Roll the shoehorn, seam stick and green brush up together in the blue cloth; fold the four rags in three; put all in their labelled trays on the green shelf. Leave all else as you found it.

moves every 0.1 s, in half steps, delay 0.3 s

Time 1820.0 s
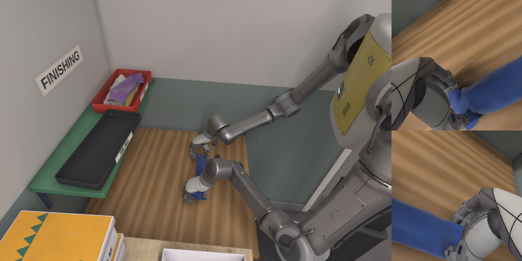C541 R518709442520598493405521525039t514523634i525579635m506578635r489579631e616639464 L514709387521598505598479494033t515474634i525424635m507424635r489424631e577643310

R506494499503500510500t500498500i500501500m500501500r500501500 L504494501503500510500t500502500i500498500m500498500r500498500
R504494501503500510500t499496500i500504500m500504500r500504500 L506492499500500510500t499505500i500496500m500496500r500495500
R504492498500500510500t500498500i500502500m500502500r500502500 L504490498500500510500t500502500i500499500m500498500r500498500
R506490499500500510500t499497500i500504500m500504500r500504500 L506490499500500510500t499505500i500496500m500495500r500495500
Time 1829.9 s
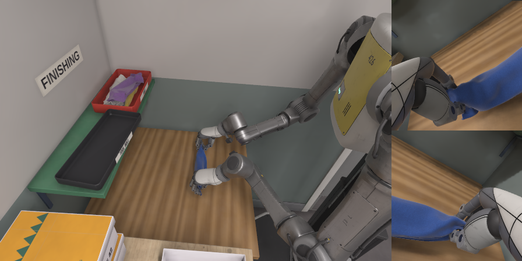C541 R519695442487599496405489530000t519551632i525565637m506555632r489555632e634644461 L515695387491599507599510494000t518454632i524438636m506441635r489446631e588644305

R497470498500502503500t501519490 L497468500499500502500t502479490
R497468498t501519490e489498507 L497470500t502479490e487498497
R497468498500502500500t501519491e488496509 L496468499500500503500t502479490i498518492
R496468499500502500500t501519491 L496468499t502479490
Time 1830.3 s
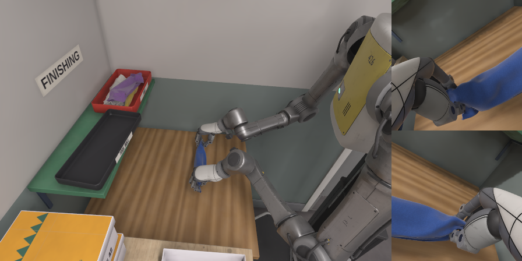C541 R518689442486599495406488531000t519551632i525566637m506555632r489555632e634643462 L514689387490599507599511494000t518454632i524438636m506441635r489446631e587644304

R496468499t501519491 L496468499t502479490
R496468499500502503500t501519491 L498468499500500503500t502479490
R496468499t501519491 L498468499t502479490
R496468499t501519491 L497468498t502479490
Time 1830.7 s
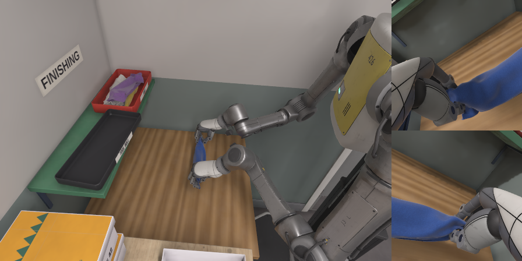C541 R517683442485599496406488532000t519551632i525565637m506555632r489555632e632643463 L513683387488599507599512494000t518453632i525439636m506441635r489446631e585644304

R496466499500502500500t501519490i497479492 L493466499t502479490
R494466498t501519490 L493466499500500503500t502479490
R494464498500500503500t501519491 L493466499t502479490e482496501
R493464499t501518491 L493464499t502479490
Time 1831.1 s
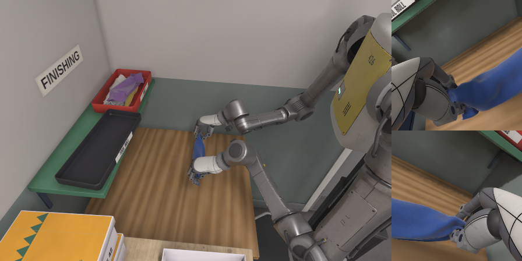C541 R516676441484599496407486533000t519551632i525566637m506555632r489555632e630643463 L512675387487599508599514494000t518453632i525439636m506441635r489446631e584644304

R493464499t501518491 L493462499t502479490
R490464500t501518491 L491464498499500502500t502479490
R488462499500500503500t501518491e475494509 L490464500t502479490
R488462499t501518491 L490464500500500503500t502479490
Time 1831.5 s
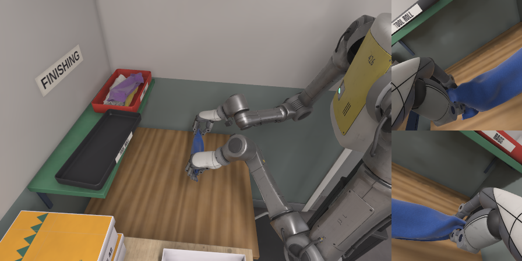C541 R514669441483598496407485534000t519551631i527565637m506555632r489555632e628642463 L510669387486599508599515494000t518453632i525439636m506441635r489446631e581643305

R490462500t501518491 L489462501t502479490
R488462499t501518491 L488462499t502479490
R487460497500500503500t501518491 L487462500t502479490
R487464500t501518491 L487462500500500503500t502479490e472492506
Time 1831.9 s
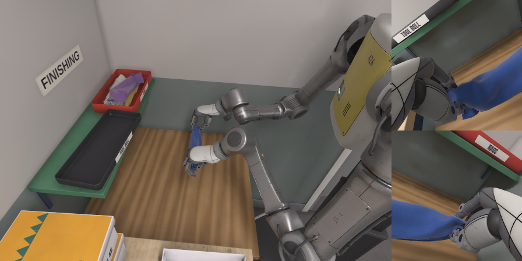C541 R511661441482598496407484534000t519551631i527565637m506555632r489555632e624641464 L507661386485599508599516494000t518453632i525439636m506441635r489446631e578643306

R487464500t501518491 L487464500t502479490
R487462500t501518491 L486462499t502479490
R486462499500500503500t501518491 L486464499t502479490
R486464499t501518491 L487464497499500502500t502479490
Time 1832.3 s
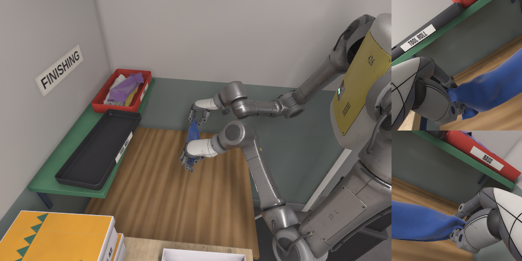C541 R508654441481598496407483534000t519551631i527565637m506555632r489555632e619640464 L504654387484598508598517494000t518453632i525439636m506441635r489446631e574642308

R488466499t501518491 L488464499500500503500t502479490
R488464499t501518491 L488464499500500503500t502479490
R487466497500498503500t501518491 L486466499t502479490
R487468497t501518491e473486509 L486468499t502479490
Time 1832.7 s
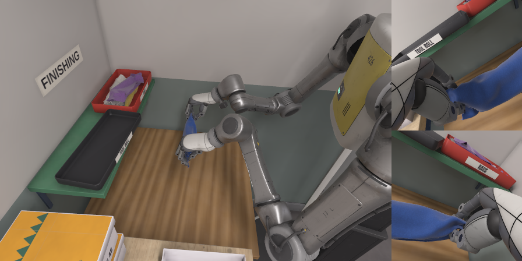C541 R505647441480598496408482534000t519551631i527565637m506555632r489555632e613638464 L501647386483598508598518494000t518453632i525439636m506441635r489446631e569640310

R486468499t501518491 L487468497t502479490
R484466498500498500500t501518491 L486466499500500503500t502479490e472486503
R485466496t501518491 L485468496t502479490e472486503
R487468494502498501500t501518491 L484468495t502479490
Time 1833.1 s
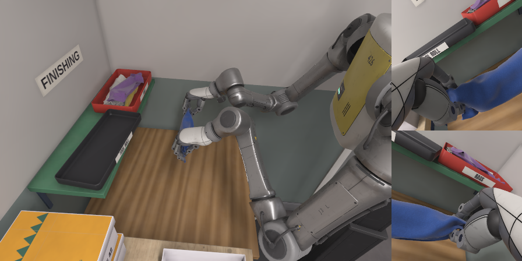C541 R502640441479598496408481533000t519551631i527565637m506555632r489555632e608636465 L498640386482598508598519494000t518453632i525439636m506441635r489446631e565639312

R485468496t501518491 L484468495t502479490
R485468496500498503500t501518491 L485468496t502479490
R484468495t501518491 L484468495t502479490
R484470495500498500500t501518491 L484470495500500503500t502479490
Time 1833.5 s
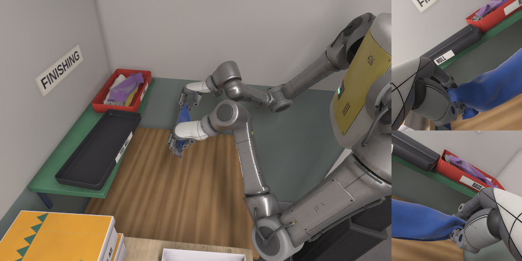C541 R498633440478598497407481532000t519551631i527565637m506555632r489555632e602634465 L494633385481598508598520494000t518453632i525439636m506441635r489446631e560637313

R484468495500498500500t501518491 L484470495t502479490
R482468494502498501500t501518491 L482470494t502479490
R482468494500498503500t501518491 L482468494t502479490
R482470494500498503500t501518491 L482468494t502479490
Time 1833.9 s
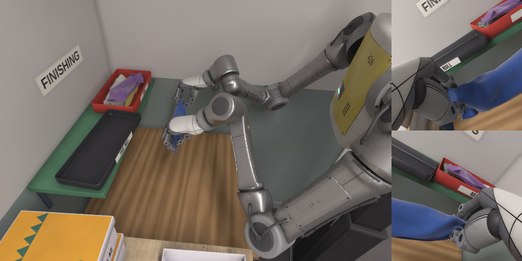C541 R494627439478597496407480531000t519551631i527565637m506555632r489555632e597631465 L490627385480598508598520494000t518453632i525439636m506441635r489446631e556634314

R482470494t501518491 L482470494500500503500t502479490
R482472494502498501500t501518491e471478505 L482472494t502479490
R482470494t501518491e469472516 L482470494t502479490
R482472494500498500500t501518491e471470518 L482470494t502479490
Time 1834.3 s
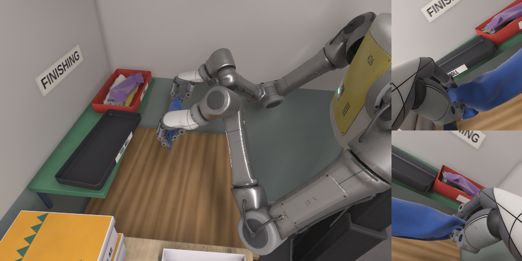C541 R490621438477597496407479529000t519551631i527565637m506555632r489555632e591627464 L486621383480598508598521494000t518453632i525439636m506441635r489446631e551632316

R482470494499498502500t501518491e471468518 L482472494t502479490
R482472494t501518491e473472512 L483474492499500502500t502479490
R491482495500498503500t501518491 L489482494t502479490
Rt501518491 Lt502479490
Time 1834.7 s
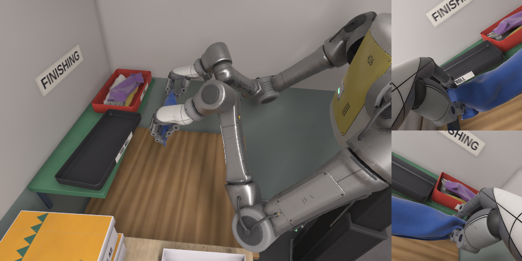C541 R486616437477597497407478528000t519551631i527565637m506555632r489555632e585622466 L481616382479597508597522494000t518453632i525439636m506441635r489446631e547629316

Rt501518491 Lt502479490
R503498502500500500500t501518491 Lt502479490
R502498501t501518491 Lt502479490
Rt501518491 Lt502479490
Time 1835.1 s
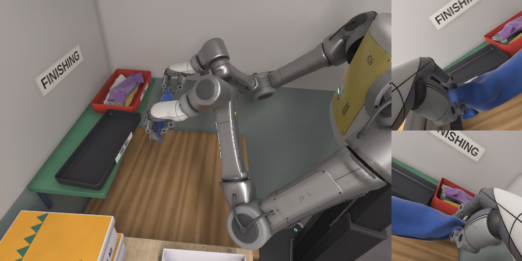C541 R483612436476597497406477527000t519551631i527565637m506555632r489555632e582619468 L478612381478597508597522494000t518453632i525439636m506441635r489446631e544627316

Rt501518491 Lt502479490
Rt501518491 L504498501t502479490
Rt501518491 Lt502479490
Rt501518491 Lt502479490
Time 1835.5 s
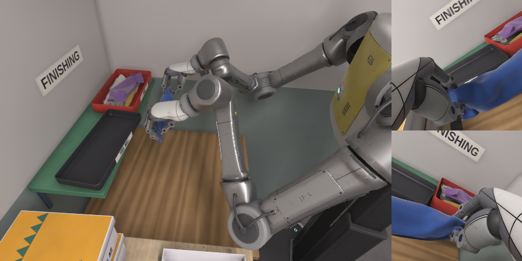C541 R483612436476597497406477527000t519551631i527565637m506555632r489555632e582619468 L478612381478597508597522494000t518453632i525439636m506441635r489446631e544627316

Rt501518491 Lt502479490
Rt501518491 L502498501t502479490
R498494496t501518491 L497494498t502479490
R489486491500498500500t501518491 L489486491t502479490e486490492
R483480486t501518491 L481482485t502479490e481484488
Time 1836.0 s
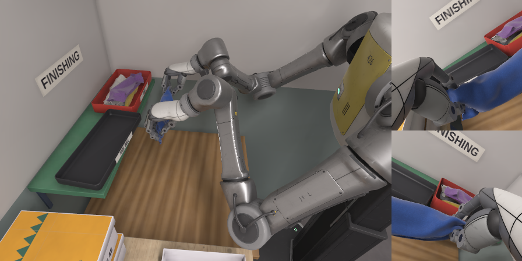C541 R483612436476597497406477527000t519551631i527565637m506555632r489555632e582619468 L479612381478597508597522494000t518453632i525439636m506441635r489446631e544627316

R480480484500498500500t501518491 L477480484t502479490
R480482484500498500500t501518491 L478480485t502479490
R481480485t501518491e474476500 L480480487502502501500t502479490
R483482486500498500500t501518491e475468516 L481480485t502479490
